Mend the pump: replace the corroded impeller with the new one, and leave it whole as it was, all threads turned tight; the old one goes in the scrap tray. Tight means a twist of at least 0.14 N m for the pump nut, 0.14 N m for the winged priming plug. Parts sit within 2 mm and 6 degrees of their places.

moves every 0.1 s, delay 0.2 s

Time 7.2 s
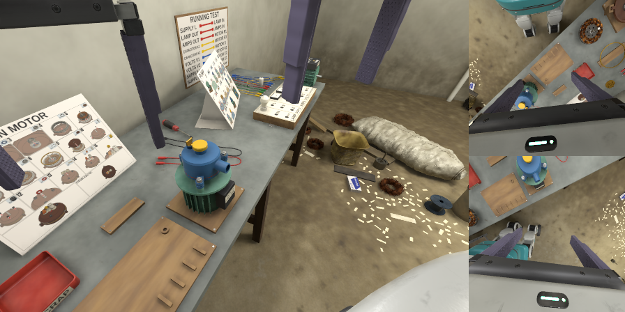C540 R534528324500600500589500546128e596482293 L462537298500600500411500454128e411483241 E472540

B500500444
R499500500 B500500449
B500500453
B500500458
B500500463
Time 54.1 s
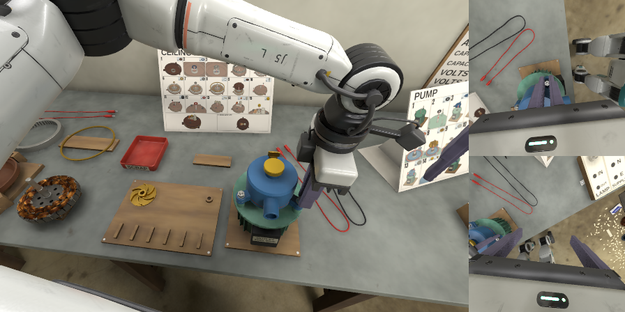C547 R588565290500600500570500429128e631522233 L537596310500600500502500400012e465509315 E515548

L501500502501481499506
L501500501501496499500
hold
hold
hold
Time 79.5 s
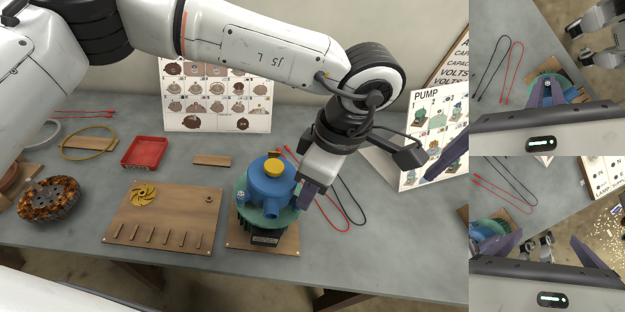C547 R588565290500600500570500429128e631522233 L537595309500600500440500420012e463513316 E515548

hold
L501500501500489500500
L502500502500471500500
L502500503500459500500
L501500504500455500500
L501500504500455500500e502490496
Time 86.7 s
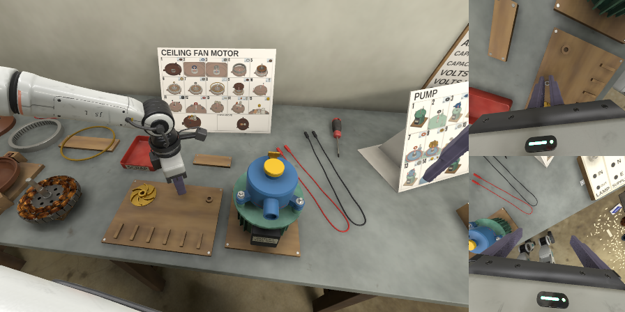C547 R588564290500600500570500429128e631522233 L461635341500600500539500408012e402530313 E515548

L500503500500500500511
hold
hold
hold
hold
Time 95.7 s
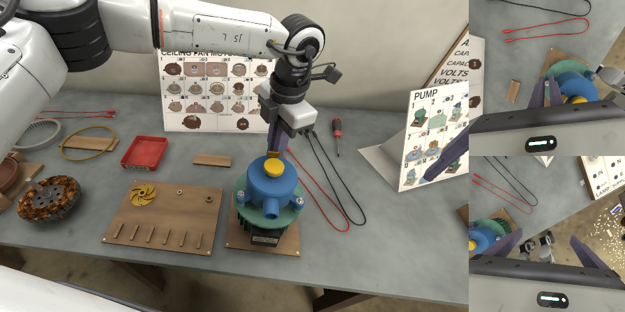C547 R588565290500600500570500429128e631522233 L525596340500600500546500411012e454515320 E515548

L497500503500446500500
L496500502500446500500
L496500501500446500500
L496500500500446500500e500488496
L496500499500446500500
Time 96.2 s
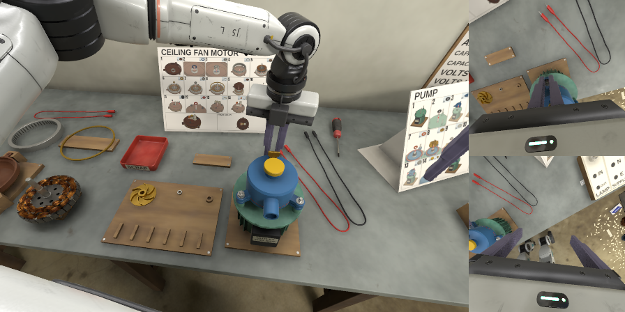C547 R588564290500600500570500429128e631522233 L523596341500600500600500491012e453511318 E515548

L497500498500446500500
L497500498500449500510
L499500499500469500506
L500500500500490500500
hold
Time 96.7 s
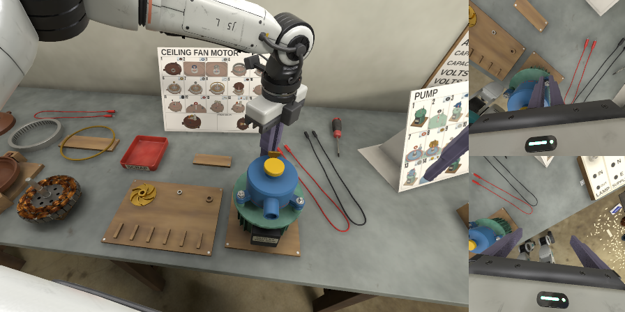C547 R588564290500600500570500429128e631522233 L521596341500600500563499578012e453506316 E515548

L500500500500504501500
L501500500500524501500
L503500501500544500500
L503501503500552500500
L503501502500554500500
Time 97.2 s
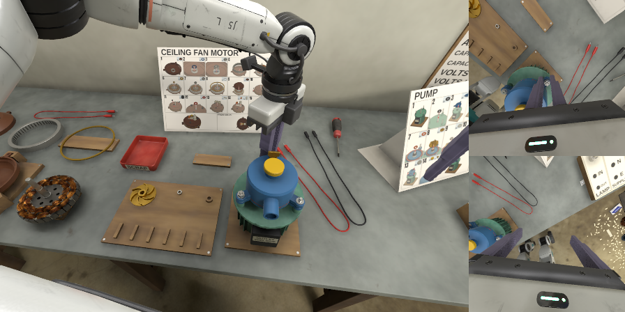C547 R588564290500600500570500429128e631522233 L522596341500600500584500554018e453508317 E515548

L504500501500555500500
L504500500500555500500e502506502
L505500499500554500500
L504500498500554500500
L503500497500554500500
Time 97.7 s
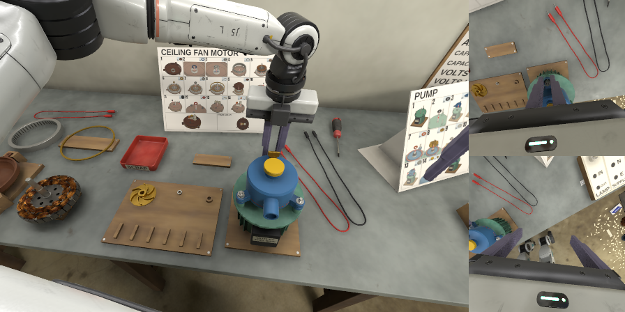C547 R588565290500600500570500429128e631522233 L524596341500600500593500464018e454513319 E515548

L502500497500550500482
L502500498500531500500
L501500499500511500500
hold
hold
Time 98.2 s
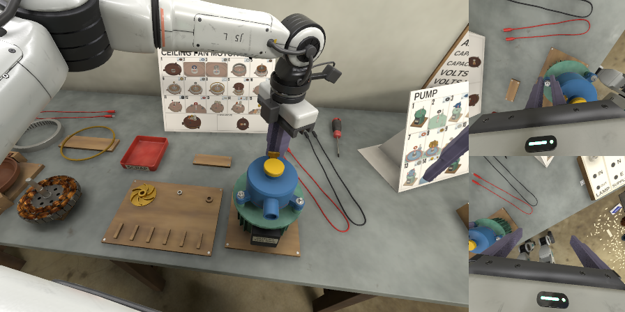C547 R588565290500600500570500429128e631522233 L525596340500600500539500408012e454516320 E515548

hold
L499500500500496500500
L498500502500476500500
L497500503500456500500
L497500503500448500500e499491497
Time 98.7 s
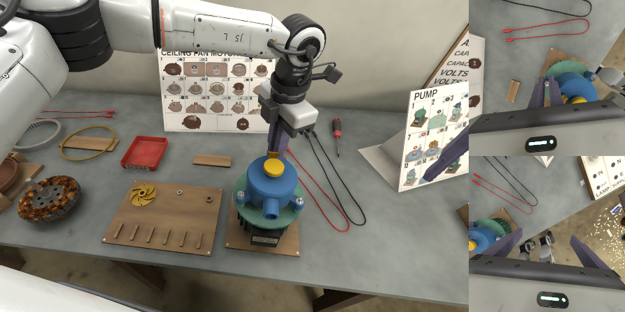C547 R588565290500600500570500429128e631522233 L525596340500600500553500415012e454516320 E515548

L496500502500446500500
L496500501500446500500
L496500500500446500500
L496500499500445500500
L496500498500445500500
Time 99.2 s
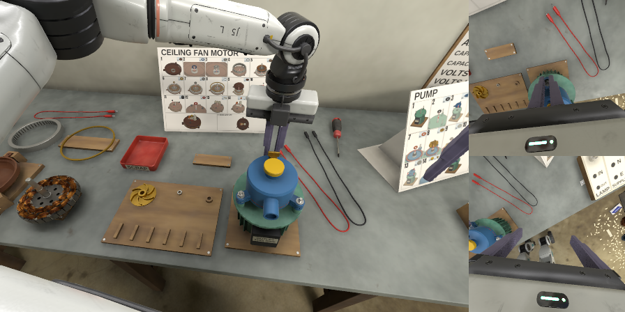C547 R588565290500600500570500429128e631522233 L523596342500600500599500512012e453511318 E515548

L497500497500446500500e502487495
L498500497500450500500
L499500498500469500500
hold
hold
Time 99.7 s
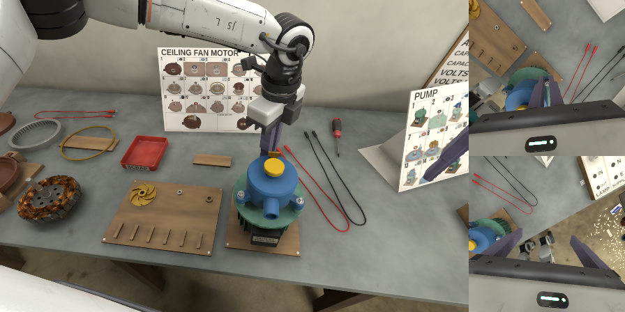C547 R588565290500600500570500429128e631522233 L521596341500600500561500579012e454505316 E515548

L501500500500500500500
hold
L501500500500500500510
L501500500500500500506
hold
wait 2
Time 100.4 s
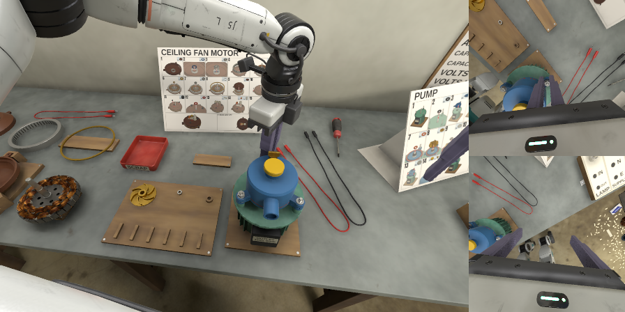C547 R588565290500600500570500429128e631522233 L521596341500600501560500580022e454505316 E515548

hold
L500500500500504500500
L501500501500523500500
L503500503500544500500
L503500503500553500500
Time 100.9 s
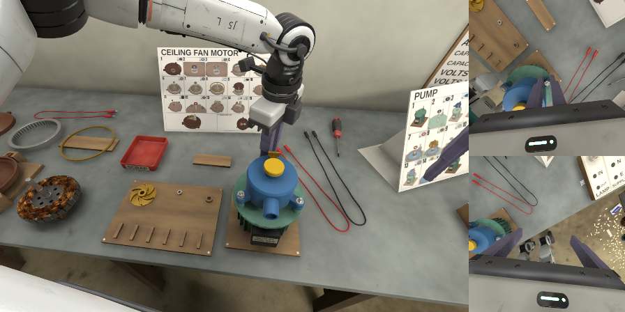C547 R588565290500600500570500429128e631522233 L521596341500600500572500570018e454506317 E515548

L503500502500554500500
L504500501500554500500
L504501500500554500500
L504500499500554500500
L504500498500554500500e501505501
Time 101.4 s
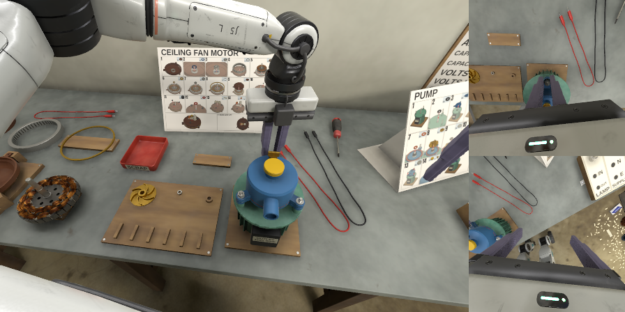C547 R588565290500600500570500429128e631522233 L523596341500600500599500484018e454513319 E515548

L503500497500555500500e501504501
L503500497500551500482
L501500498500531500500
hold
L500500500500501500500
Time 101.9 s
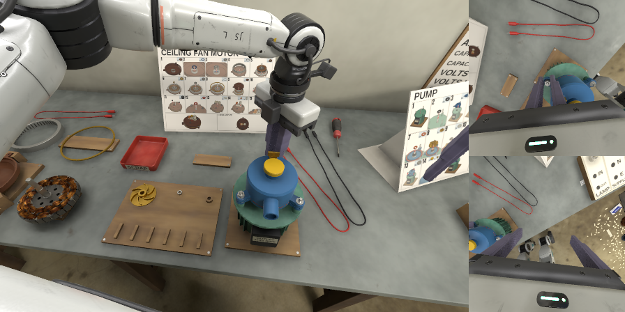C547 R588565290500600500570500429128e631522233 L525596340500600500540500408012e454516320 E515548

L500500501500496500500
L499500502500477500500
L498500503500456500500
L497500503500447500500
L496500502500446500500
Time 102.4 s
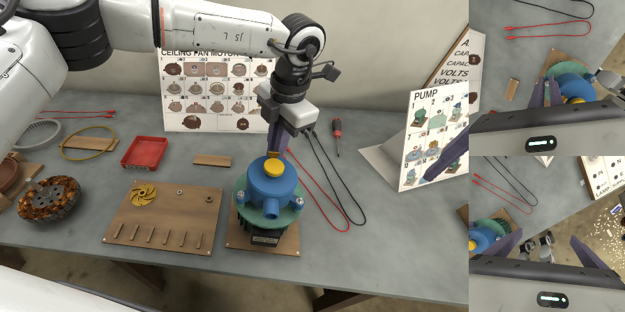C547 R588565290500600500570500429128e631522233 L525596341500600500560500420012e454515319 E515548

L496500501501446500500e499489497
L496500501500446500500e500488496
L496500500500446500500
L496500499500446500500
L497500498500446500500
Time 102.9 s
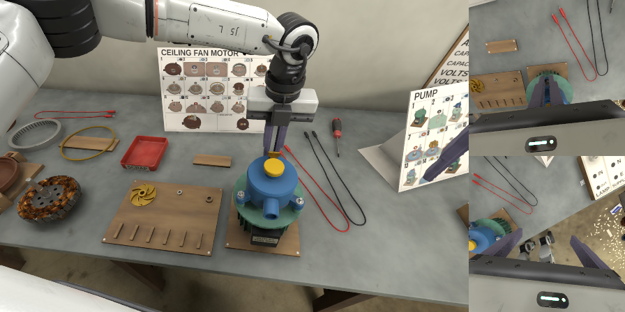C547 R588565290500600500570500429128e631522233 L523596342501600500599499512012e453510318 E515548

L498500498500449500510
L499500498500469500506
L500500500500489500500
hold
L500500500500504501500
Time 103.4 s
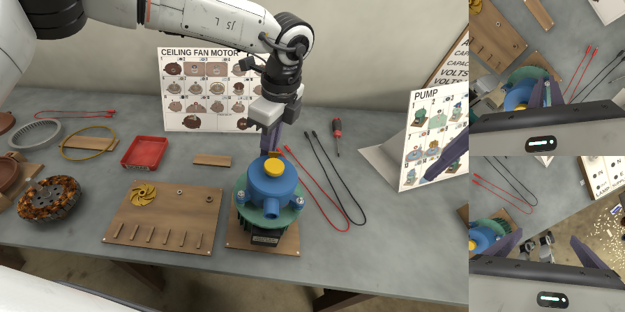C547 R588564290500600500570500429128e631522233 L521596341501600501560499580018e453506316 E515548

L501500501500524501500
L503500502500545500500
L504500502500553500500
L504500502500554500500
L504500501500554500500e501506502
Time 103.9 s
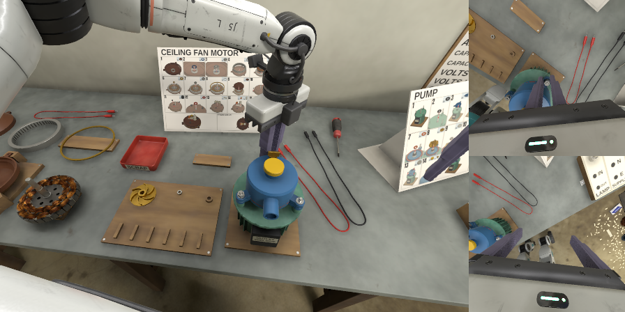C547 R588564290500600500570500429128e631522233 L522596341500600500589500545018e453509318 E515548

L504501500500554500500
L504500498500554500500
L503500498500554500500
L503500498500555500500
L503500497500551500482
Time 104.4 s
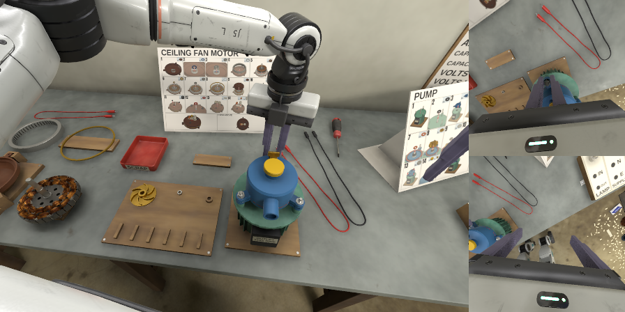C547 R588565290500600500570500429128e631522233 L524596341500600500584500446018e454514319 E515548

L502500498500531500500
L500500499500510500500
hold
hold
hold
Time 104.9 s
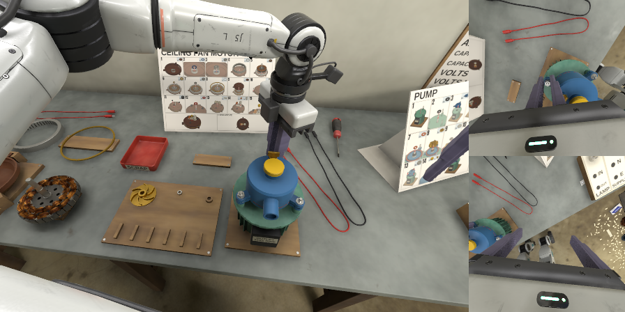C547 R588565290500600500570500429128e631522233 L525596340500600500539500408012e454516320 E515548

L499500501500496500500
L499500502500477500500
L498500503500456500500
L497500503500447500500e500490497
L496500502500446500500
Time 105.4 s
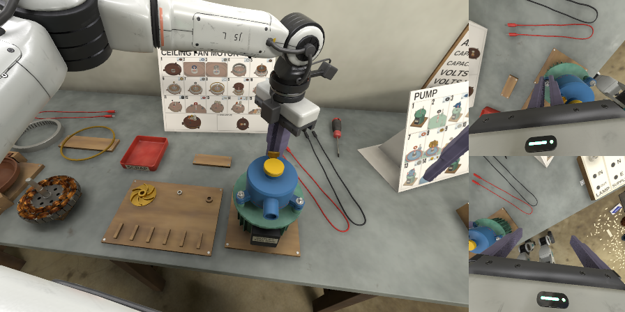C547 R588565290500600500570500429128e631522233 L525596341500600500568500427012e454515320 E515548

L496500501500446500500
L496500500500446500500
L496500499500446500500
L496500499500446500500
L497500498500446500500
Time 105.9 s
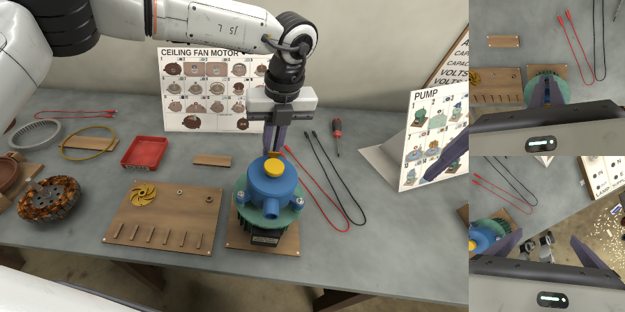C547 R588565290500600500570500429128e631522233 L522596341501600500595499533012e453510318 E515548

L498500497500450500510
L499500498499469500506
L500500499499489500500
L501500500
hold
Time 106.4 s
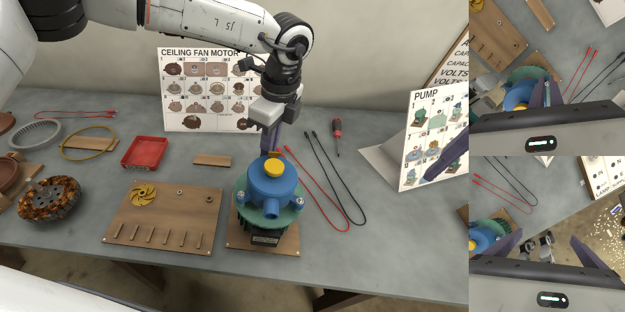C547 R588565290500600500570500429128e631522233 L521596340500600500560500580018e453507317 E515548

hold
L500500500500504500500
L501500501501524500500e501500500
L502500502501544500500
L503500502500553500500
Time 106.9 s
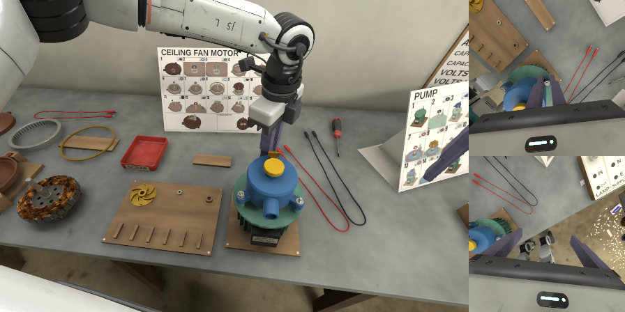C547 R588565290500600500570500429128e631522233 L522596341500600501578499562018e453507317 E515548

L503501502500554501500
L504500502500554500500
L505500500500554500500
L504500499501554500500
L504500498501555500500
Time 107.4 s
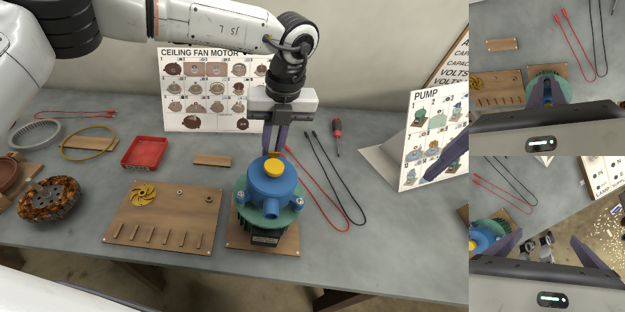C547 R588565290500600500570500429128e631522233 L524596341500600500593500464018e453513319 E515548

L503500497500555500500
L502501497500550500482
L501500498500531500500
hold
hold
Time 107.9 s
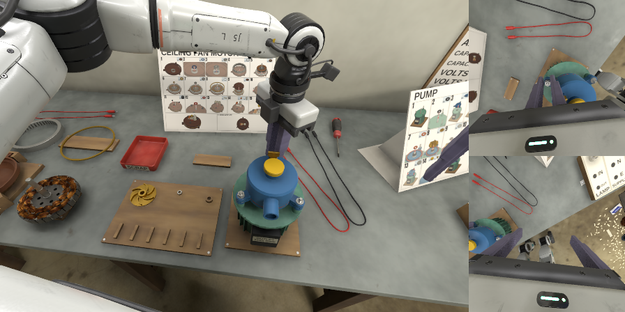C547 R588565290500600500570500429128e631522233 L525596340500600500540500408018e453517320 E515548

L501500500500500500500
hold
L500500501500496500500e501496499
L499500502500476500500
L498500503500456500500
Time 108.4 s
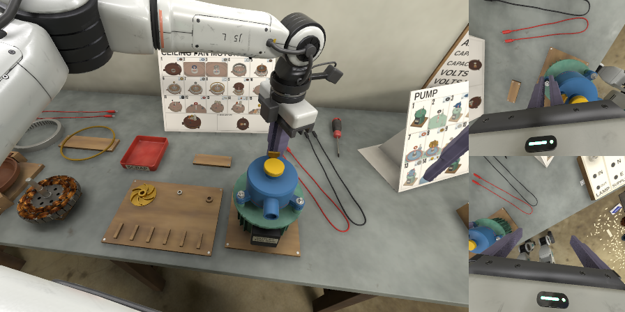C547 R588565290500600500570500429128e631522233 L525596340500600500546500411012e454516320 E515548

L497500503500448500500
L497500503500446500500
L496500502500446500500
L496500501500446500500e500490497
L496500500500445500500e501487496
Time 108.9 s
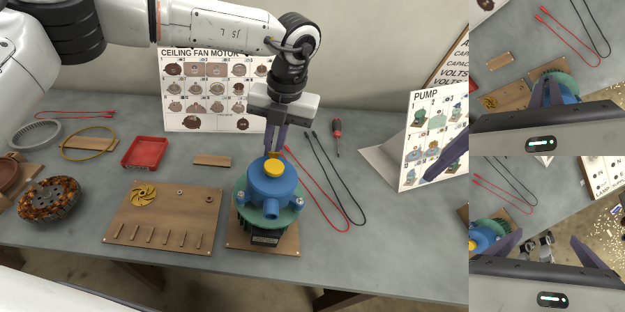C547 R588565290500600500570500429128e631522233 L523596341500600500600500491012e453513319 E515548

L496500499500445500500
L497500498500446500500
L497500498500450500500
L499500499500469500500
hold
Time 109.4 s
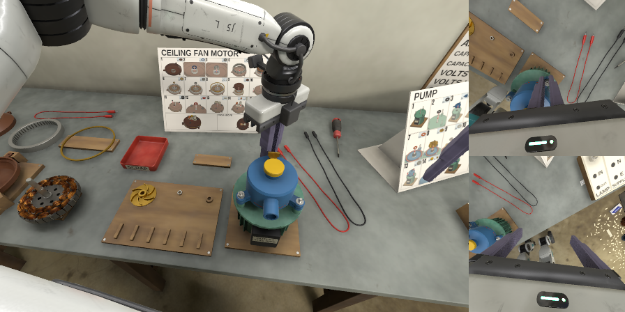C547 R588565290500600500570500429128e631522233 L521596341501600500568499574012e453507317 E515548

L500500501500498500500
hold
hold
L500500501500500500510
L500500501500500500506
hold
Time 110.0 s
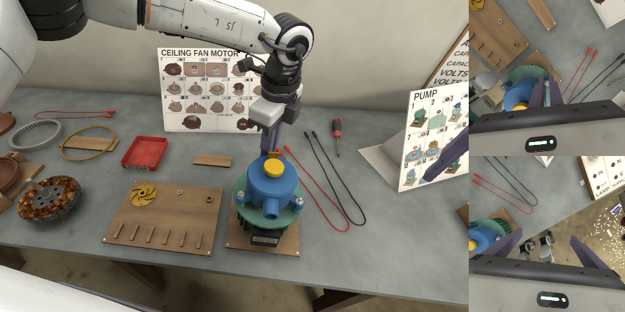C547 R588565290500600500570500429128e631522233 L521596341500600500560500580012e453506317 E515548

hold
hold
hold
L501500499500504500500
L502500501500524500500
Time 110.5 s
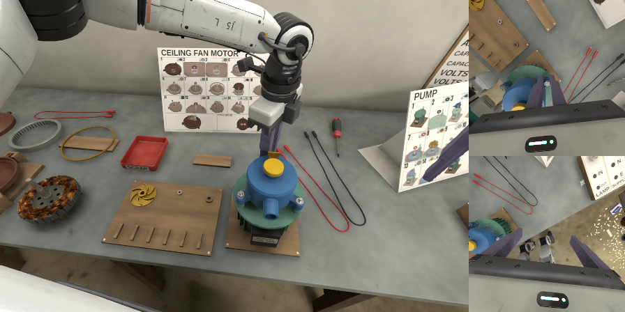C547 R588565290500600500570500429128e631522233 L521596341500600500561500580018e453506317 E515548

L503500502500544500500
L503501502500552500500
L504500502501554500500
L504500501501555500500
L504500500500555500500
